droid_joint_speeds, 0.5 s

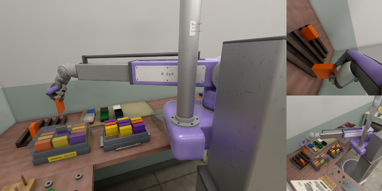R joints -72 91 257 -4 -44 -38, 341 832 172, 49 11 -87, -20 98 0, 1, tips 15 32 122, 15 65 123, 7 32 71, -8 28 65, -16 31 56. Torso joints 697. Base. Camera -431 292 441, 95 2 -33, 1 -100 -5

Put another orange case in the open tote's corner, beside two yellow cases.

[-0.23, 0.06, -0.157, -0.79, -0.38, 1.17, 1.00, 0.000, 0.000, 0.000, 0.000, 0.000, 0.000, 0.000, 0.000, 0.000, 0.000, 0.002, -0.002, 0.000, 0.000, 0.000, 0.000, 0.000, 0.000, 0.000]
